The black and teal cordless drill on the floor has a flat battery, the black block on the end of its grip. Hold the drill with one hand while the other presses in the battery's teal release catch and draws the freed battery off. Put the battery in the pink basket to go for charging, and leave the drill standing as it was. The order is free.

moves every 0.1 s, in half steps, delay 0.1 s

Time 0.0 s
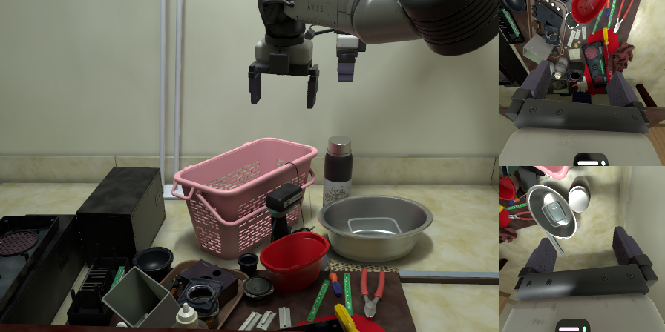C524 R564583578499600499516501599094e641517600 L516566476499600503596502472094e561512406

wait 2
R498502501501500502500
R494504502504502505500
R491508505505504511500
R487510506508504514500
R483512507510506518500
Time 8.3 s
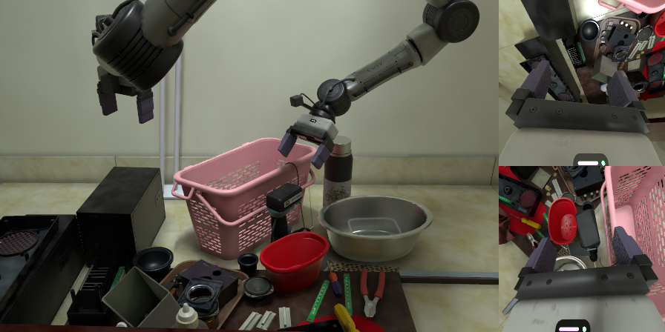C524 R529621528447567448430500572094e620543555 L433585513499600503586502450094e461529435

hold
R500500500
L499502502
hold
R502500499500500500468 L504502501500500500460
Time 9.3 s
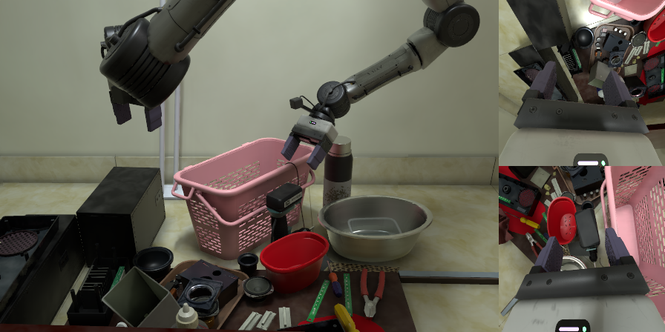C524 R529622528447567448430500572062e621545555 L443591512505599510585501448069e465537430

L594554492521506485500e544538458
L596554492520508483500
L593554491520508483500
L592554493521508485500
L594556492521508485500
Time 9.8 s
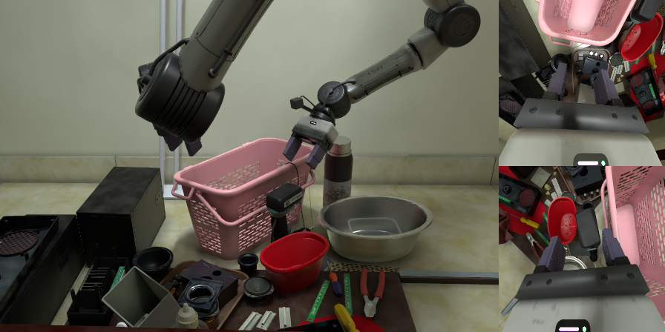C524 R529622528447567448430500572062e621545555 L466605510519595526582499442047e476545422

L596554492520506483500e550526472
L594554492520506483500e547522477
L590554494520508483500
L586554493519508486500
L578556495519506486500
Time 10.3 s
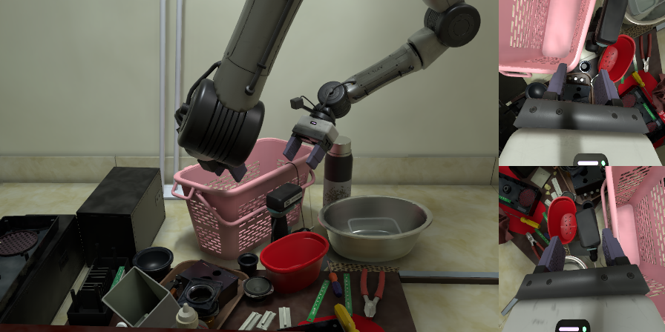C524 R529622528447567448430500572062e621545555 L491620508535584541577499437047e490552415

L568556498519506486500
L554554500515506487500
L540550502514504490500
L524536503510502493500
L513522500505502496500
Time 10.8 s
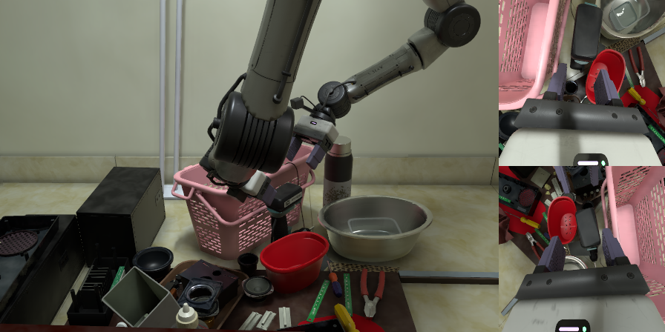C524 R529622528447567448430500572062e621545555 L507635508546572551574500433047e502557417

hold
hold
hold
hold
L501512502499500502500
L501524504497500503500
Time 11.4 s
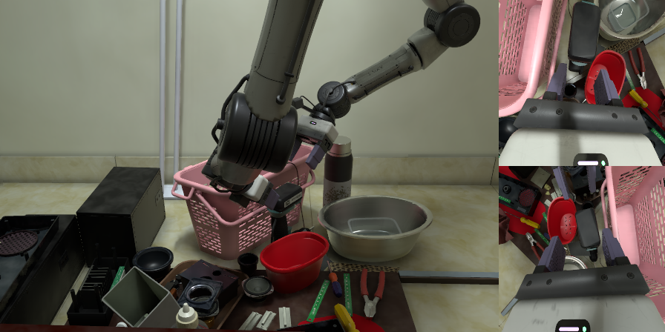C524 R529622528447567448430500572062e621545555 L508636508547572551574500432047e502558419

L502544508493500504500
L502558512492500507500
L507562515494500506500
L512558519495500506500
L519552521
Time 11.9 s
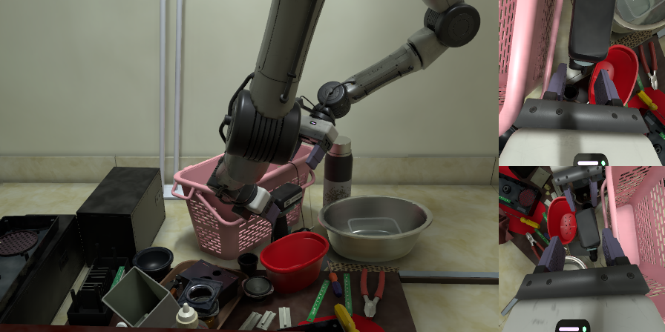C524 R529622528447567448430500572062e621545555 L509648511544576548574500432047e505559429

L522544523
L518536519
L513528517
L510520512
L507514508
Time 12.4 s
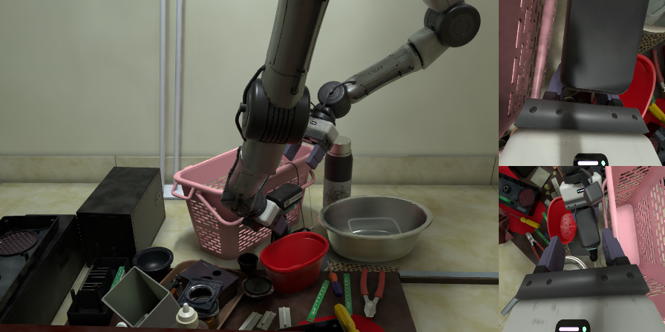C524 R529622528447567448430500572062e621545555 L514659516543577547574500432047e511559447

hold
hold
hold
hold
L500500500500500500460
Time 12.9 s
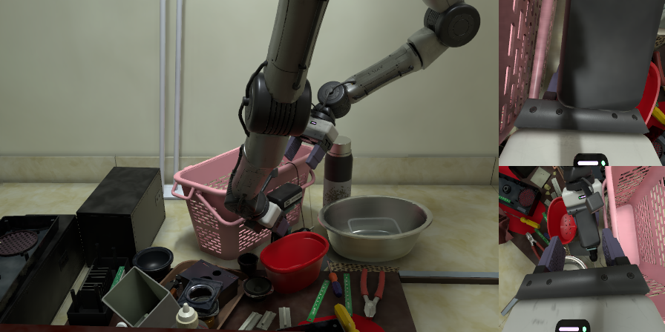C524 R529622528447567448430500572062e621545555 L514661517543577547574500432047e511558451

L501500502500500500460
L501500502500500500460
hold
L499500498500500500460
L500500500500500500466
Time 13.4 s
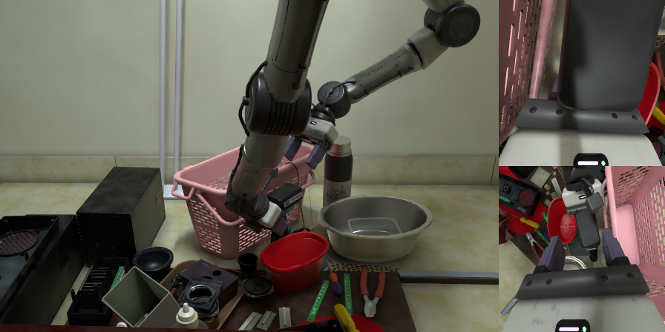C524 R529622528447567448430500572062e621545555 L515661517543577547574500432034e511558452

hold
L502500499500502500500
L501500498500506500500
L503500497500510500500
L503500497500512500500
L503500497500512500500
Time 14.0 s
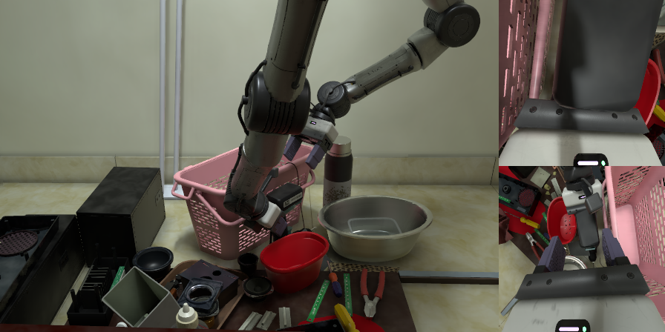C524 R529622528447567448430500572062e621545555 L515661517545577545571500429033e511558453

L503500495500508500500
hold
hold
L501500498498502501500
R499504496499500502500
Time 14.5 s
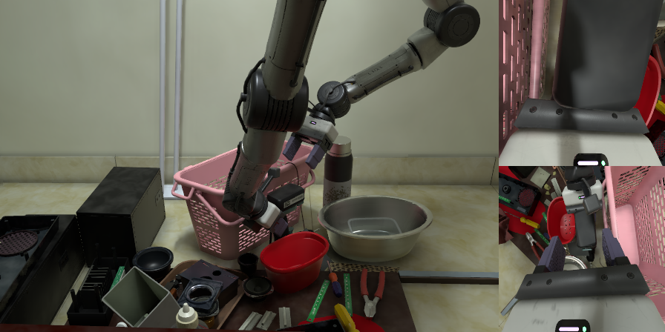C524 R529622528447567448430500572062e621545555 L515661517546577543567501426033e511558454

R496512493494500506500
R490524488487502512500
R483536484481504518500
R478546484481506520500
R478552484483504520500
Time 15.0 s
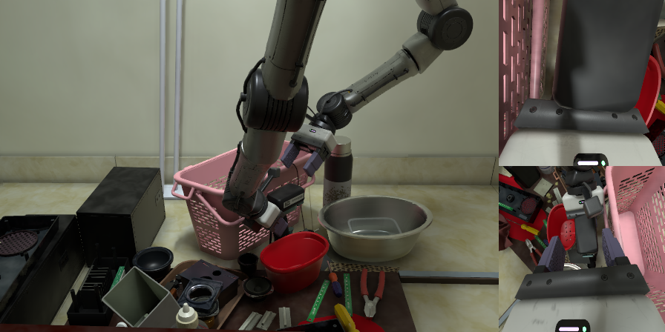C524 R527627526440557443431500573062e617548556 L515661517546578542567500426033e511558454

R480554481488502514500
R483554484
R486550488
R488542487 L501500498
R487530485
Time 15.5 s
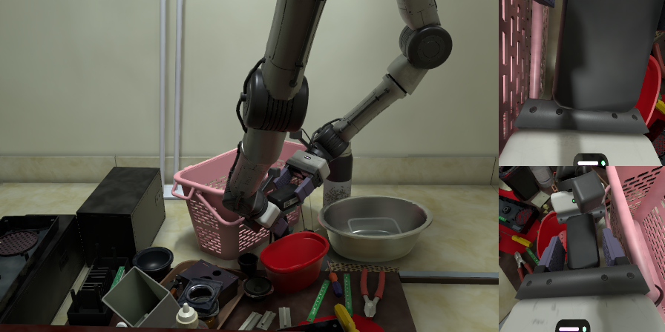C524 R521642522434545440433500574062e600557544 L515661517546578542567500426033e511558454

R487516485
R488506487
R490504486
R492504488
R492504488
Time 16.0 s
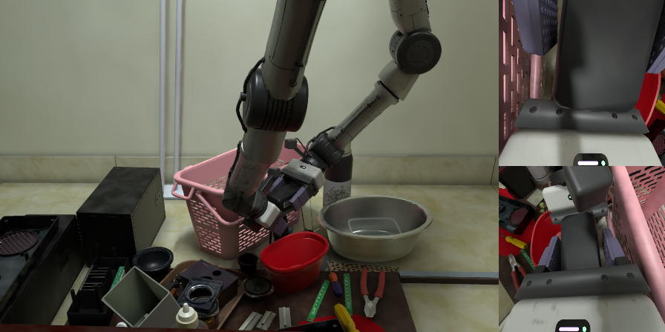C524 R518645520434546441433500574062e597558543 L515661517546578542567500426033e510558454

hold
R492502488
hold
R492502488
hold
R492502488499500502460
R492502488499500502460
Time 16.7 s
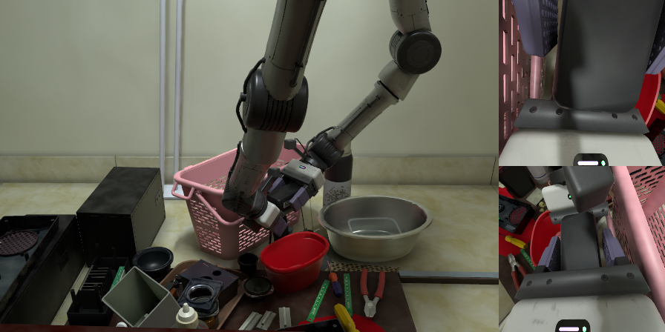C524 R518645520434547441433500574062e597558543 L515661517546578542567500426033e510558454

R492502488499500502460
R492502488497500503460
R492502488497500503460
R491502490499500502490
R491502490499498502490
R493498490499498502490 L504502499
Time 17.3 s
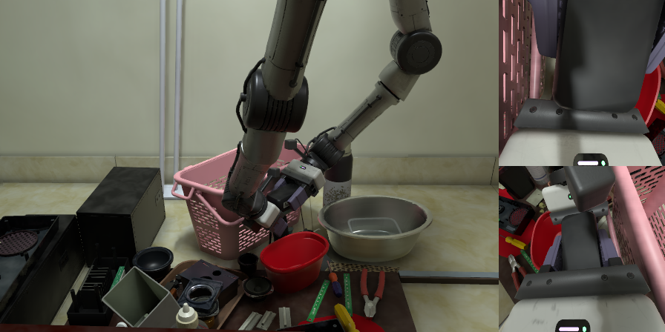C524 R518645520434546441434500575050e597558543 L515661517546578542567500426033e510558454

R493494492 L504504499
R496490493
R496484495 L504506499
R497478497
R499474498
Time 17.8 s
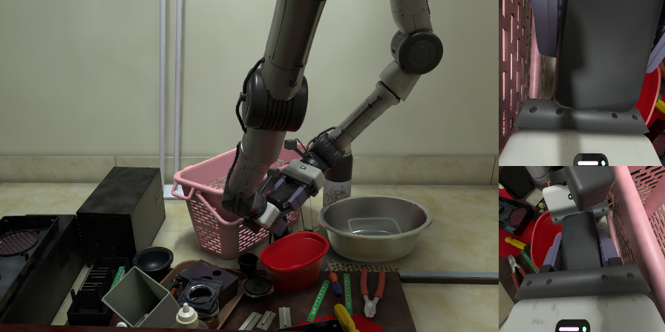C524 R518645519434547442434500575050e598558543 L515661516547577543567500426033e510558455

R503480503 L504504501
R500486500 L504502499
R502488499 L503500497
hold
hold
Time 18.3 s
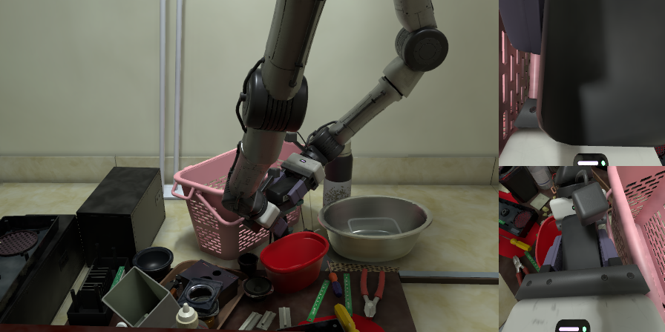C524 R518640520434545440433500574050e601557544 L515661517546578542567501426033e511558454

hold
hold
R507496504501500498500
R514494511503500495500 L502500499
R525490522506500494500e529486514 L502500499499498498500
R531482528510500491500 L501500502499496498500
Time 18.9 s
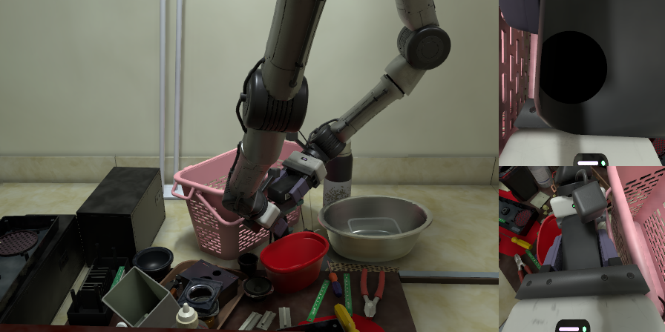C524 R520639521435547441433500574050e604556546 L515661517546578542567501426033e511558454

R536472529511500488500 L501500502500492500500
R534460529512500486500 L499500504500488500500
R527442527514500485500e554460561 L497500505500488500500
R518428524514500485500e551460545 L495500506500492500500
R502432529512500484500e538470522 L495500504500496500500
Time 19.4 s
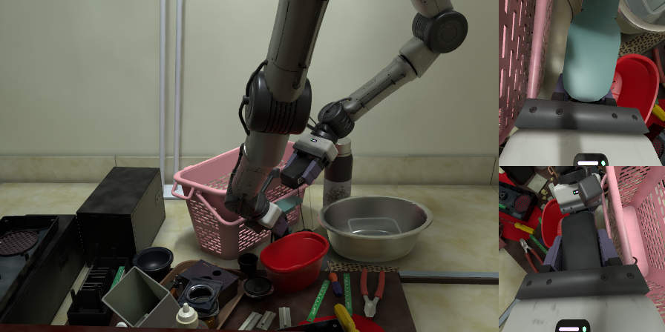C524 R528630528441561447433500574050e616548558 L515661517544578546572500431033e511558452

R488444537512500484500 L496500501500498500514
R468466552512500486500
R449484566511500488500
R435494574512498490500
R431500577510498491500
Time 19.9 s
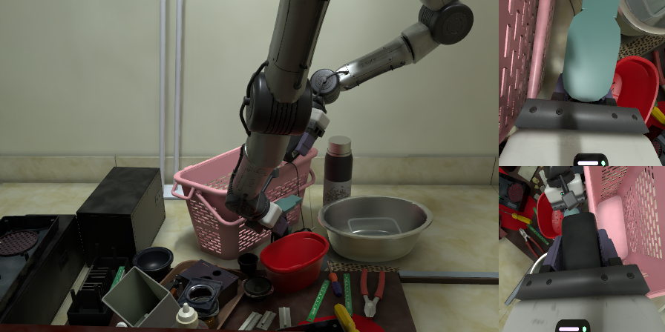C524 R524618540451574455433500574050e618545563 L515661517543578546573500432036e512558452

R434504572508498491500
R444504563508498491500
R460502546506498494500
R477500528503500497500
R491500511501500498500
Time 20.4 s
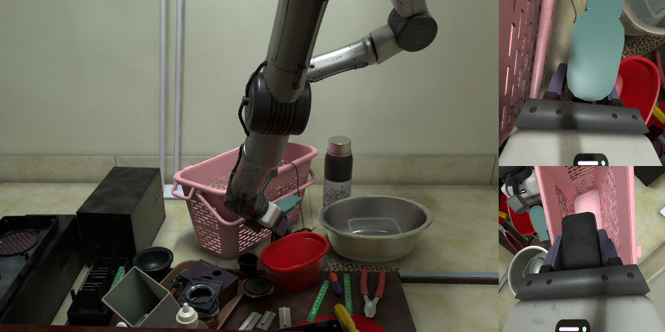C524 R508619558458581460431500572050e603550573 L514661517543578546573500432047e512558452

hold
hold
hold
R501514502506500498500 L495494497
R502536506511500495500 L489486493
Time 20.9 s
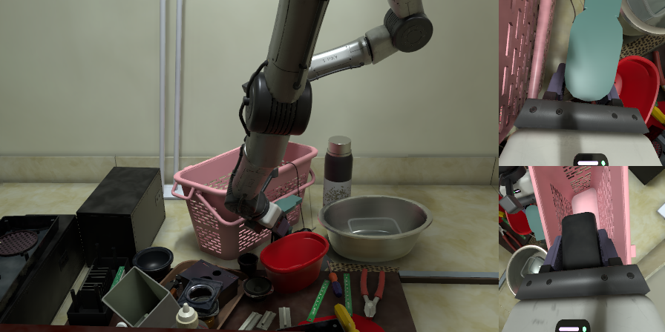C524 R507619559459582460431500572050e601550573 L515661517543578546573500432047e512558452

R504566505516502491500e477520472 L485476484e479508437
R504590505523502487500e467526460 L480464475e471504425
R506604505527502486500 L476456470
R506608506529502485500 L476450470
R508608512525502486500 L480440475502500499500
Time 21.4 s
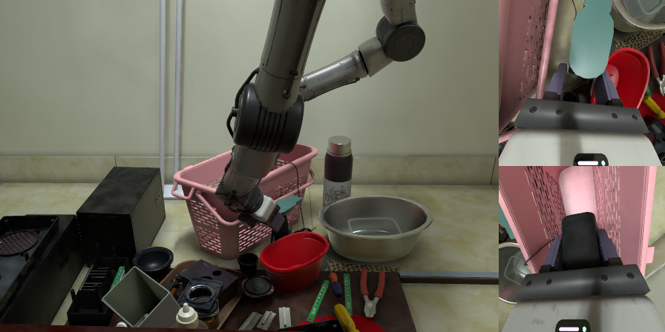C524 R508641561468592478432494573050e591557564 L510652511543578546573500432047e505559432

R510604514521502487500 L484430476503500497500
R507600510516502491500 L486420473505500496500
R506596506511500495500 L486412469505500496500e471480419
R503580503507500496500 L488416468503500497500
R503562503 L488424474503500497500
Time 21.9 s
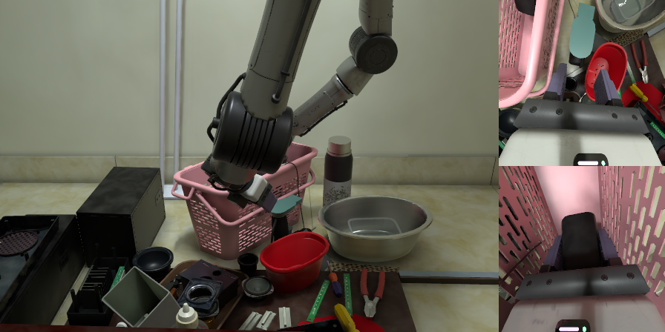C524 R510669563476597492431488572050e569561558 L506631504544576548574500432047e498555410

R501542504 L492446486503500497500
R504528507502500499500 L496468493
R504518505 L500484500
R503512503
R500506500
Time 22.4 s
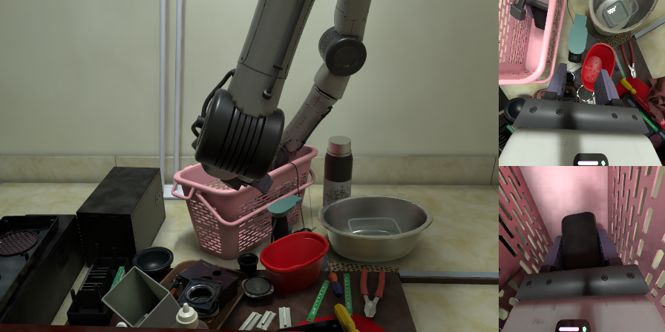C524 R510679563476597494431488572050e555560556 L504621500545575549574500432047e496553404

hold
hold
R501500502
hold
hold
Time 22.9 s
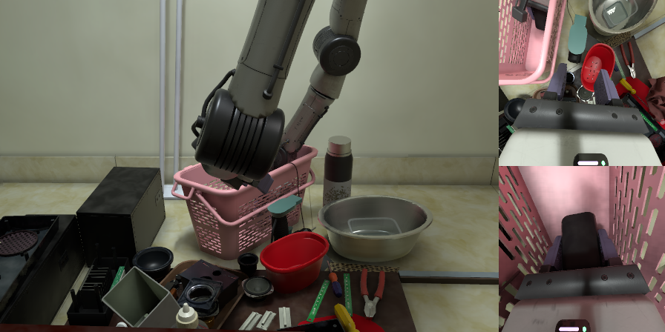C524 R510679563476597494431488572050e554560556 L504621500545574549574500432047e496553404

R500502500500500500512
hold
hold
hold
hold
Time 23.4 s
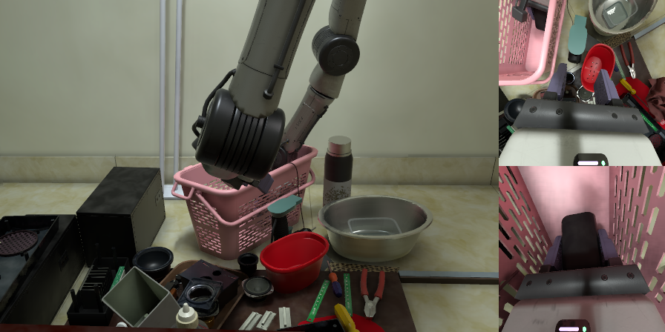C524 R510679564476597494431488572056e553560556 L504621500545574549574500432047e496553404

hold
R500498500
R500492500
R502484501
R502470499
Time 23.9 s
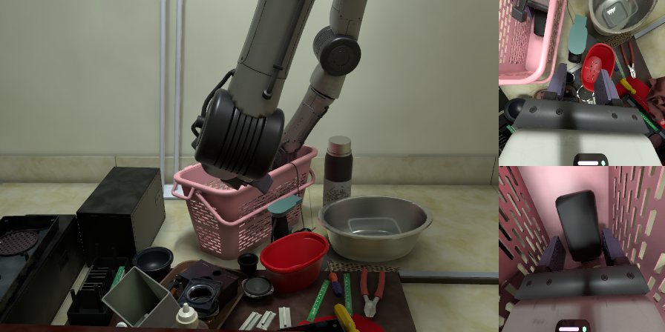C524 R510679563476597494431488572062e555560556 L504621500545574549574500432047e496553404

R501454498
R499432498496500501500
R496416495493500504500
R494406494491500505500e584488516
R494402494487500506500e572484518
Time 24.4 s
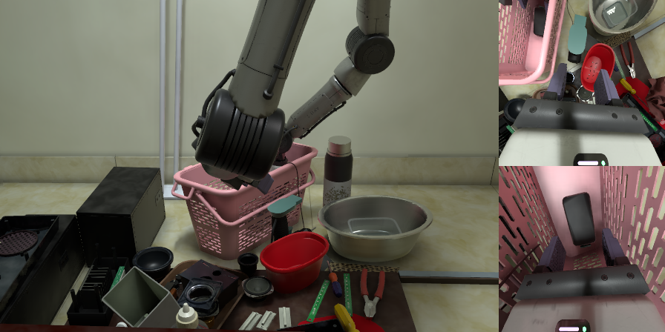C524 R510664563475597492432489572062e577560560 L504621500545574549574500432047e496553404

R491398490484498509500e564480526
R490396488480498510500e556478533
R490394488476498511500e548478536
R491394490476498511500
R491404490478498511500
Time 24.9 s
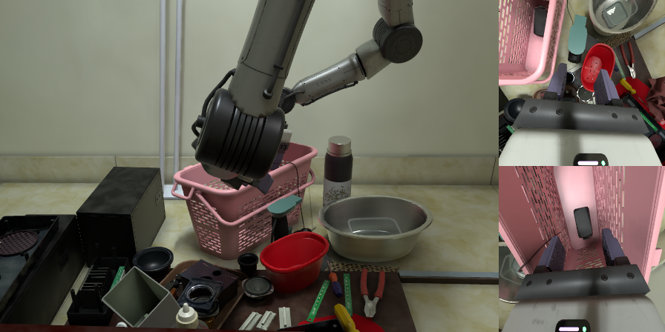C524 R508633560467591476432495573062e597554569 L504621500545574549574500432047e496552404

R493416490480498510500
R493440492486498508500
R496464495491500505500
R497482497494500502500
R498494499
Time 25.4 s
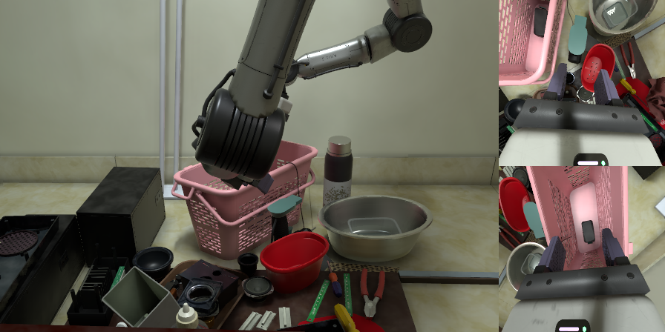C524 R506616559462585464431500573062e601550574 L504621500545574549574500432047e496552404

hold
hold
hold
hold
hold
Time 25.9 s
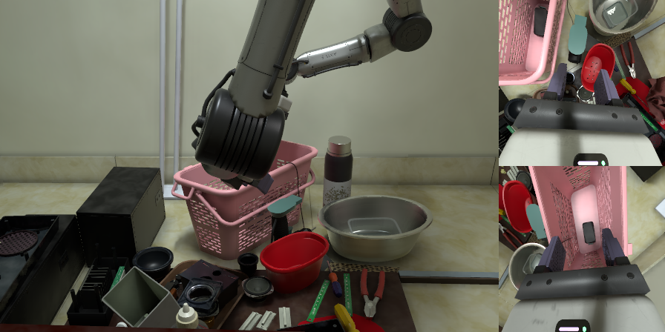C524 R506616559462585464431500572062e601550574 L504621500545574549574500432047e496552404

hold
hold
hold
hold
hold
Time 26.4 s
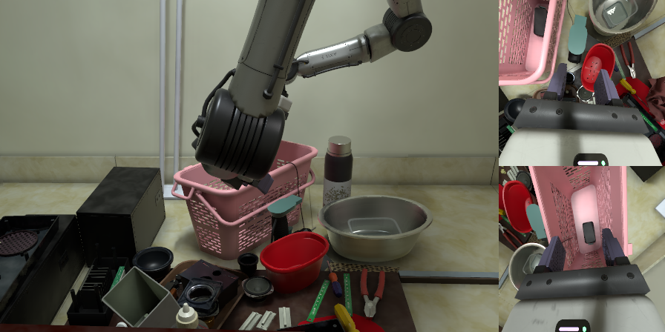C524 R506616558462585464431500572062e601550574 L504621500545574549574500432047e496552404

done
